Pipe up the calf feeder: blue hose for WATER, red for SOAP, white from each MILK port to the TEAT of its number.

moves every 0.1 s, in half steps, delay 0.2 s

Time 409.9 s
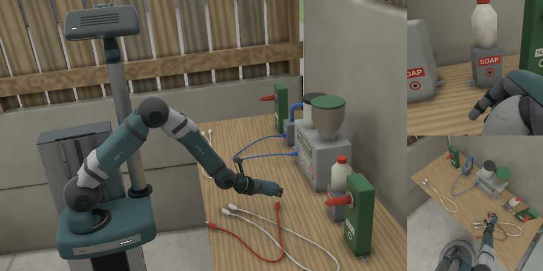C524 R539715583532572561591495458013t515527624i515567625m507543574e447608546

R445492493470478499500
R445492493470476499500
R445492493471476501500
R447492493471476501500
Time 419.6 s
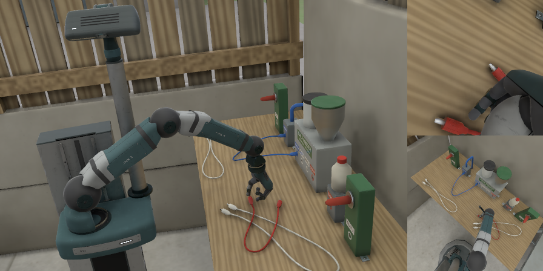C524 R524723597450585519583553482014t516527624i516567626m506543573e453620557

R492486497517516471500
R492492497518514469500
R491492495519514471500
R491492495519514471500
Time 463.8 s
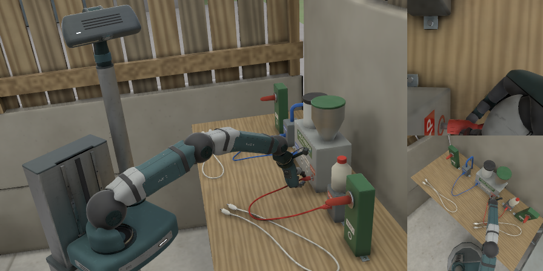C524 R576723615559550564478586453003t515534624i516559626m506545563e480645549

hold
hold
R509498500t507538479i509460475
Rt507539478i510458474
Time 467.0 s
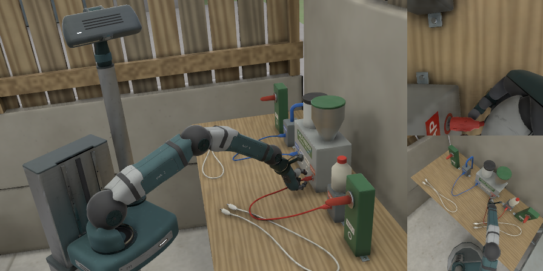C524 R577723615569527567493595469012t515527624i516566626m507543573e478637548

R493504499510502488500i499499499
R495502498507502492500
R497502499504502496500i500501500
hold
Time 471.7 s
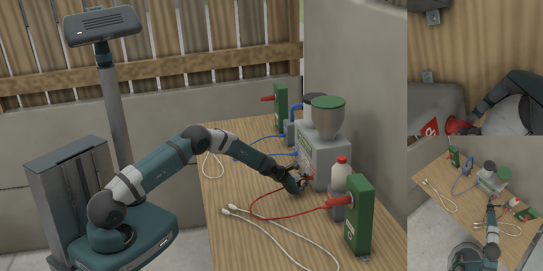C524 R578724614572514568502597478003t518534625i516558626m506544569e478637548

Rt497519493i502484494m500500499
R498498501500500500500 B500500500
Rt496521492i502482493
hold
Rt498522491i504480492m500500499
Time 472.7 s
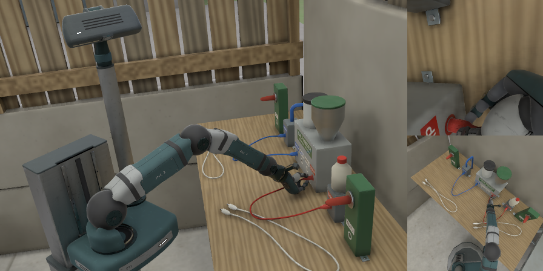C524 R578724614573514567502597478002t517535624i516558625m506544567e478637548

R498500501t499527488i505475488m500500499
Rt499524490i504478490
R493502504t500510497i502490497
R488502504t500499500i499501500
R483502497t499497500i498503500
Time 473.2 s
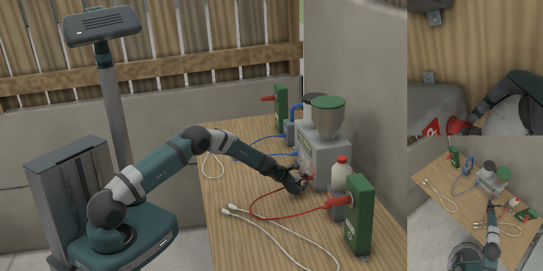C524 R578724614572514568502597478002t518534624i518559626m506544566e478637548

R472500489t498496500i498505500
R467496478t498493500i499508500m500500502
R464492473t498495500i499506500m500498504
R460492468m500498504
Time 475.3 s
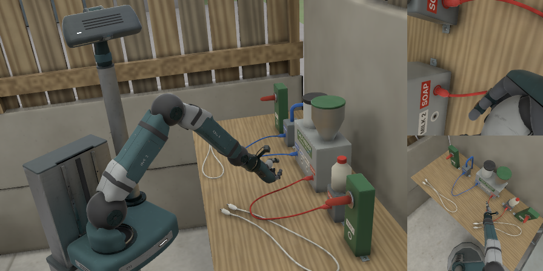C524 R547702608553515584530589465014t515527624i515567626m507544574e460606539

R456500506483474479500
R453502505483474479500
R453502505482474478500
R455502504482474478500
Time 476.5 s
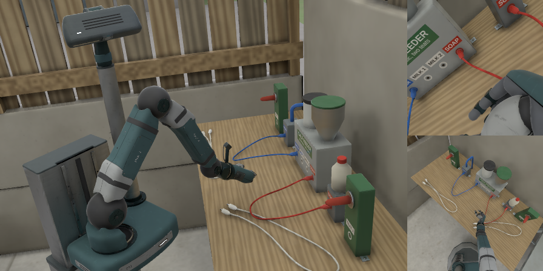C524 R518704610514535593583547470014t515527624i515567626m507544574e451599539

R455500500483476475500
R455500500483476475500
R454500498483476475500
R456502497483478475500
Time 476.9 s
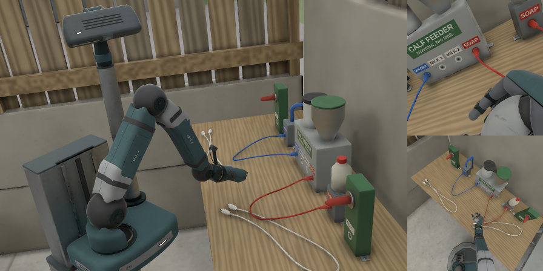C524 R506705610504546589596524483014t515527624i515567626m507544574e448597539

R456500497483478475500
R458500496484478477500
R460500495485480478500
R465500497488482479500
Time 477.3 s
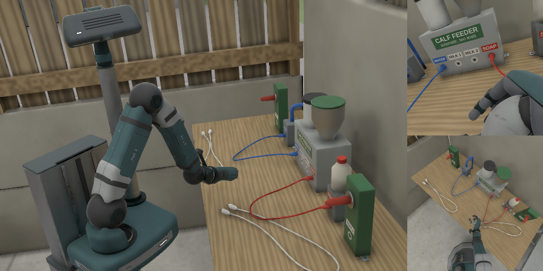C524 R497705608499557582600504498014t515527624i515567626m507544574e445596539

R468500498488484481500
R479500499492490488500
R491500500
hold
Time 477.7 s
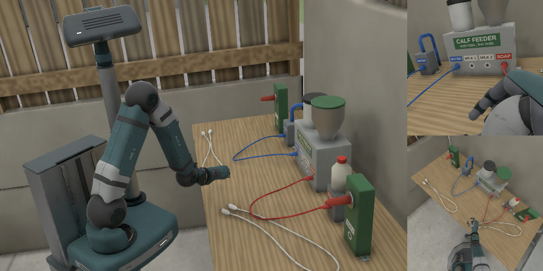C524 R491706607499564577599492509014t515527624i515567626m507544574e443595538

hold
hold
hold
B499500498
B495500487
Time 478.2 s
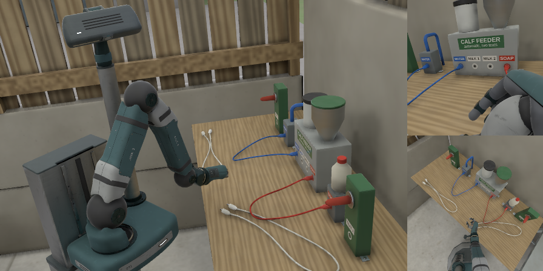C524 R491706607498564577599491509014t515527624i515567626m507544574e443595539

B490500471
R500500500 B484501455
R502500499 B480501443
B478501438
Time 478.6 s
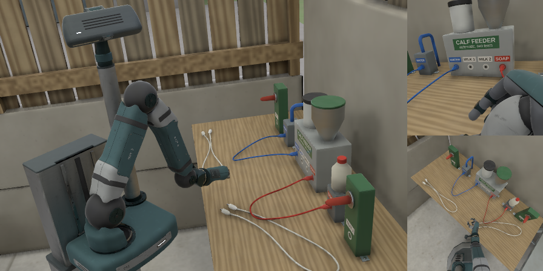C524 R494706604503564577600491503014t515527624i515567626m507544574e442595538

B478501437
B479501440
B481501447
B486501460
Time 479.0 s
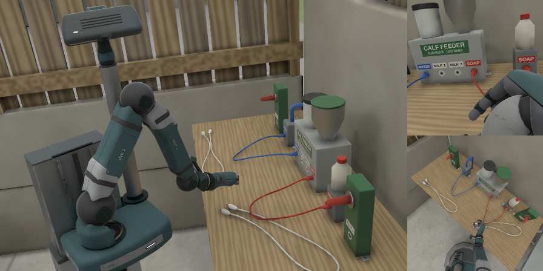C524 R505706589519564574598491482014t515527624i515567626m507544574e440595536

B492500476
hold
R498500501
hold
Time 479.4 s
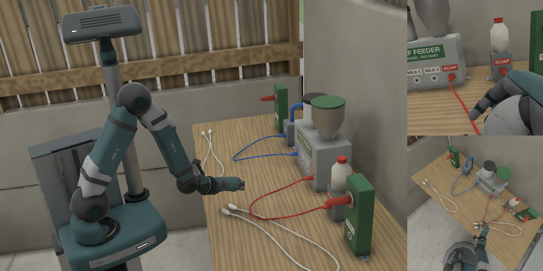C524 R507706584525564573596491474014t515527624i515567626m507544574e439595536

hold
R496500502490494498500 B500500500
R490500503480488496500
R487502504475484494500
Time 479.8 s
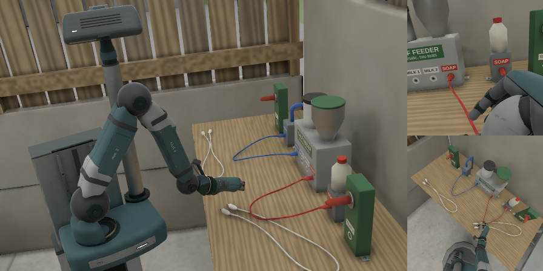C524 R507706584525565572596491475014t515527624i515567626m507544574e438594536

R487502504473482495500
R487502506471480494500
R485502505471480494500
R485502505472480494500
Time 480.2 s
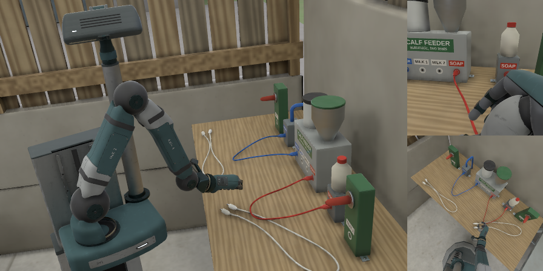C524 R504707584519577561598484489014t515527624i515567626m507544574e435592535

R487502504472478494500
R487502506471478494500
R486502507471478496500
R486502507473478495500
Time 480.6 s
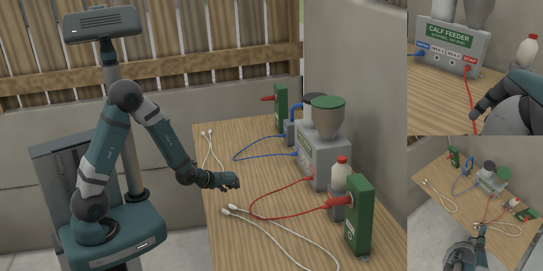C524 R501708585515588546597479509014t515527624i515567626m507544574e432591534

R485504505475476494500
R485504505475476494500
R487502504475476494500
R485502505475474494500
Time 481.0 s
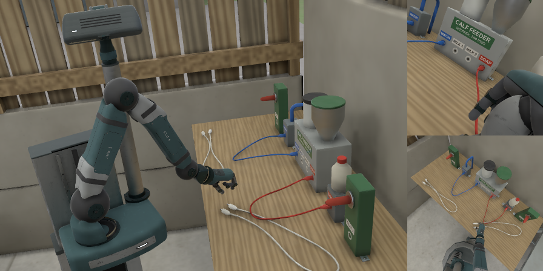C524 R498709585512595528592479532014t515527624i515567626m507544574e429589534

R485504505475474494500
R485506505475474494500
R485504505476474496500
R485504505478474495500
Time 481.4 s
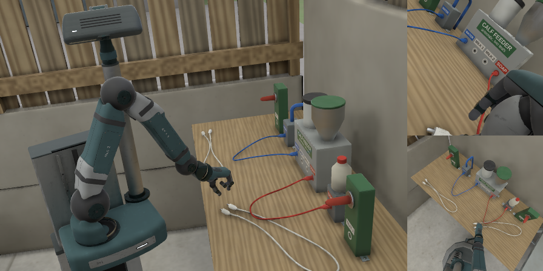C524 R495710586512599511583484553014t515527624i515567626m507544574e428589534

R485504505478474495500
R487506504478474495500
R486506503478474495500
R486508503480474496500
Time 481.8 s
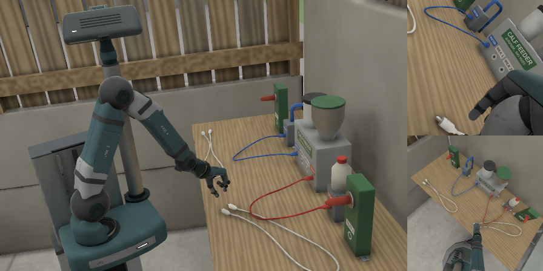C524 R492711586515599497570492571014t515527624i515567626m507544574e426588535

R487514504484478495500
R490528503489484496500
R496536500493492499500
R498526501
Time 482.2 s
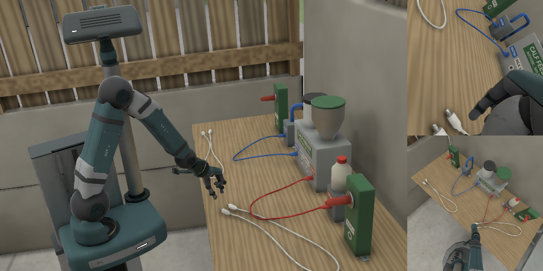C524 R489715586520597488557499582014t515527624i515567626m507544574e427589537

hold
R498500501500500500500
hold
R502500499
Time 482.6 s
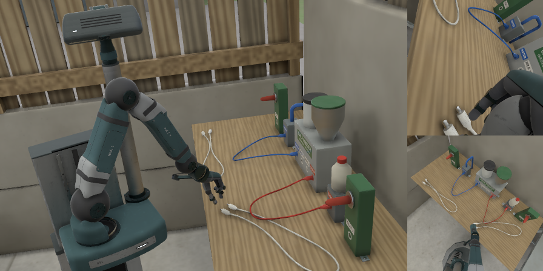C524 R489718586520597486556500583014t515527624i515567626m507544574e430591539

R507506496504506503500
R515514495505514506500
R522522491506518508500
R526526489508520507500
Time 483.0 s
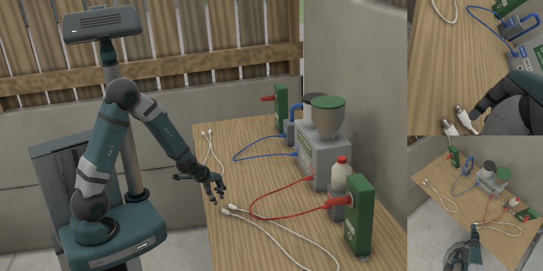C524 R491720586517598487560500580014t515527624i515567626m507544574e431592539

R524526490508520507500
R522524491506518508500
R518530491505514506500
R513534494504510504500
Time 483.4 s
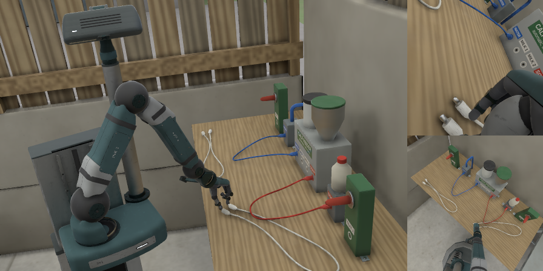C524 R496726584508599491572500569014t515527624i515567626m507544574e437596541

R507532496
R501524497
R499514498
hold
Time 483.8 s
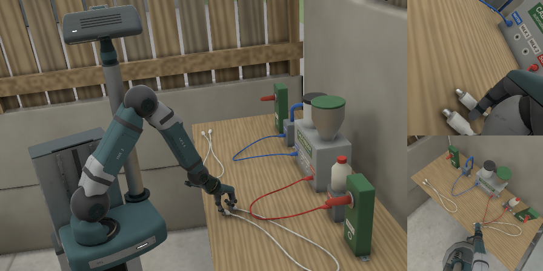C524 R497732583507599492574500567014t515527624i515567626m507544574e442600544

hold
R500500500500500500500t500505500i501494500
hold
Rt500505500i501494500
Rt500504500i500493500
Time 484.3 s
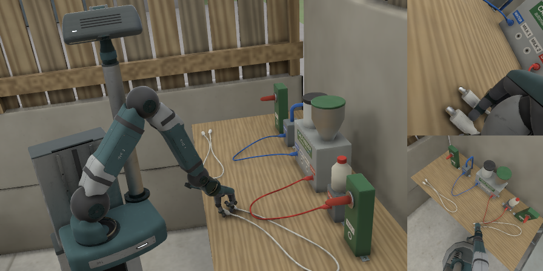C524 R497733583507599492574500567007t515531624i516563626m507544574e443601544

Rt500504500i500494500
Rt500501500i500497499
Rt501511496i502488495m500500499
Rt502521491i504478490m500500497
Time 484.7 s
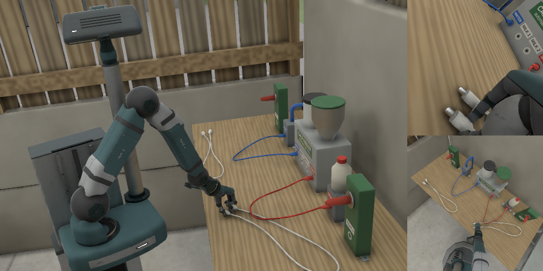C524 R497732583507599492574500567005t515532625i515560627m507544574e443600544

Rt503529488i505473487
Rt503528488m500500497
Rm500500497
Rm500500497
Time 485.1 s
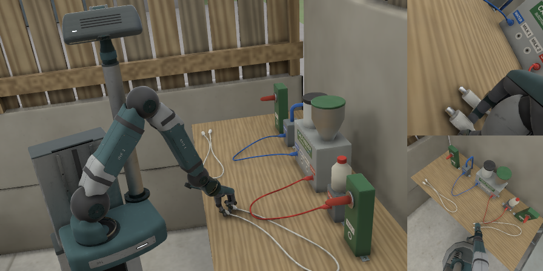C524 R497733583507599492574500567003t516533624i516558625m507544571e443601544

Rm500500497
R500496500
R500484500m500500497
R500468500
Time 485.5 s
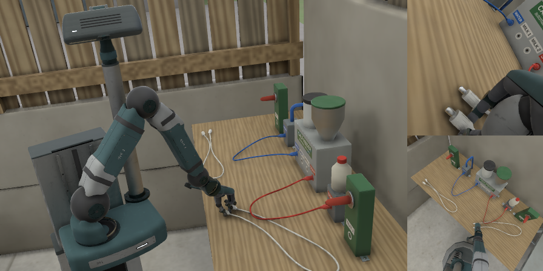C524 R497732583507599492574500567003t516534624i516558625m507544568e443600544

R499452498
R499444498m500500497
R500444500
R500450500
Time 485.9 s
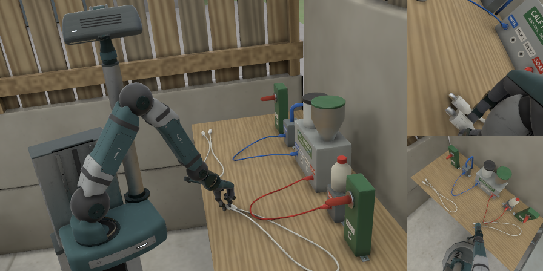C524 R497722583507599492574500567003t516534624i516558625m507544564e437595540

R500470500m500501499
hold
hold
hold
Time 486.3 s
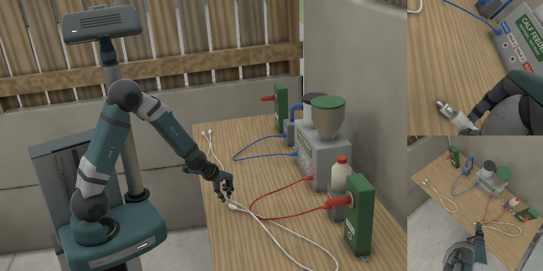C524 R497716583507599492574500567003t516534624i516559625m507545563e432592537

R502502490503508505500
R505502479504518509500
R508504471506524513500
R507506470505528515500
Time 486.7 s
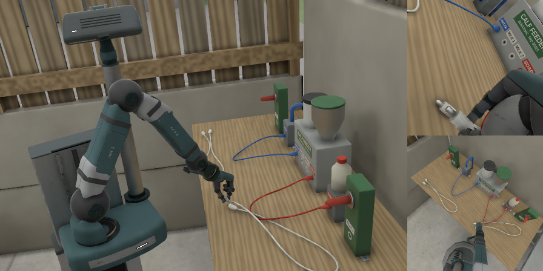C524 R498717581503600493579502562003t516534624i516559625m507545563e433592536

R508506467506530517500
R509506464506532517500
R508506462506532517500
R508506462505532515500
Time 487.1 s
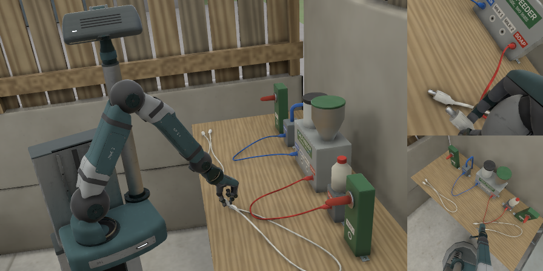C524 R499718574488599500591511541003t516534624i516559625m507545563e435592534

R508504462505532515500
R506504463505532515500
R505506464505532515500
R504508462505532515500
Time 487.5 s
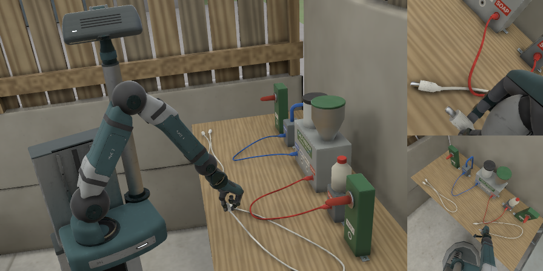C524 R500719567477597509596521518003t516534624i517558625m507545563e436592531

R504506462505532515500
R504506462504534513500
R502506463504534513500
R502506463503532514500
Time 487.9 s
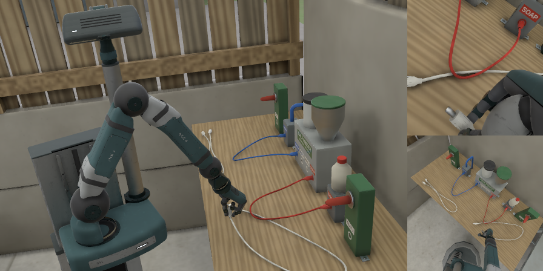C524 R500721560471594518595530498003t516534624i517558625m507545563e438593529

R500506464503532514500
R500508464504534513500
R503510470504534512500
R507514479502530513500
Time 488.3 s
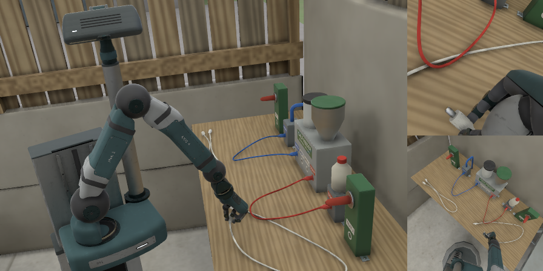C524 R500722553467589530587541473003t515534624i517559625m507545563e440593526

R518524509501518511500
R527532540501504506500
R529530555499494503500
R526522552500492500500
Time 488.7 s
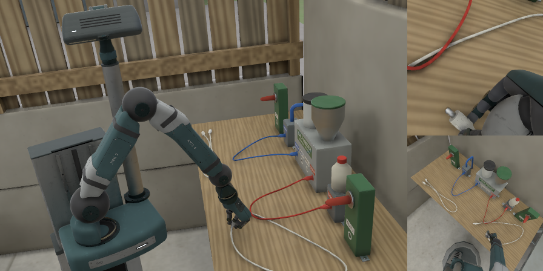C524 R503727556465587535581547465003t515534624i517559625m507545563e446598528

R519514542499492498500
R514508533500494500500t503520492i503480491
R508502521t501507498i501493498
Rt500499500i500501500
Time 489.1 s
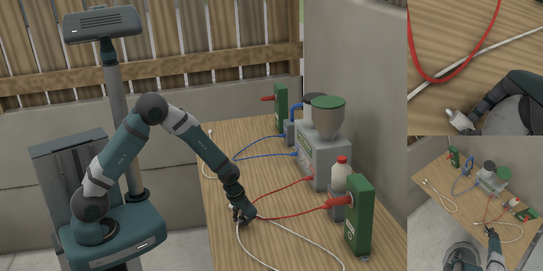C524 R508731565462587532582548469003t515533624i516559625m507545563e451603534

Rt500497500i500503500
Rt500495500i500505500
Rt500494500i499507500m500498503
Rt500496500m500497505
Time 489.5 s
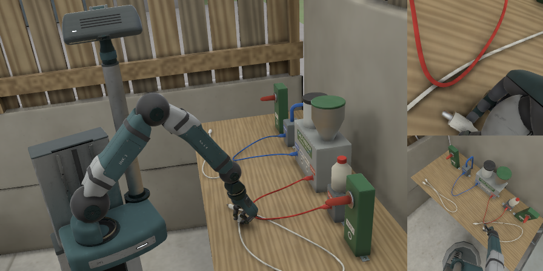C524 R508730566462587533582548469010t515529624i516563625m507545563e451603534

Ri499503500m500498508
R500496500
R500474500501500497500m499500503
R497450499502500495500m499500502
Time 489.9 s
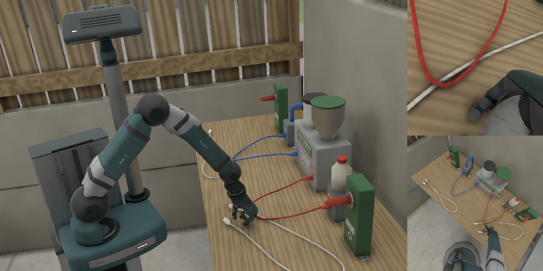C524 R508730566462587533582547469013t515526624i515567626m507542571e451603534

R495450498506504486500m500500502
R495466498513508476500
R493480499514510471500m500501502
R492488497516510470500
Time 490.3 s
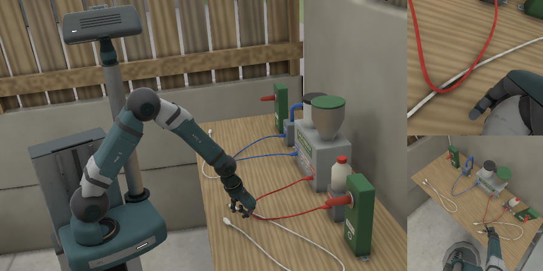C524 R508721566473588538586540469013t515526624i515567626m507542572e443596531

R492492497518510469500
R492492497519510471500m500501501
R493492499519510471500
R492492497519508471500
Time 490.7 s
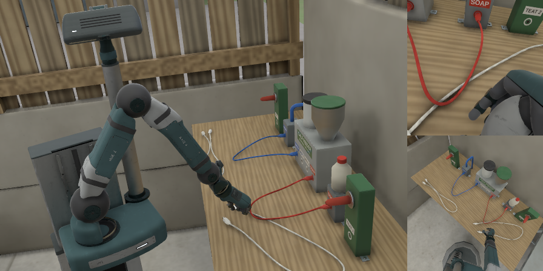C524 R507719566496586550591524466014t515526624i515567626m506543574e439593529

R492494497519508471500
R493494499518508473500
R494494501517506476500
R496496500514504480500
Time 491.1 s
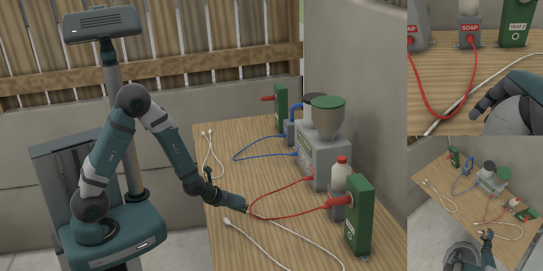C524 R506717566519576563592508463014t515526624i515567626m506543574e440594530

R496498500512504483500
R497496499509504487500
R497498499505502493500
hold
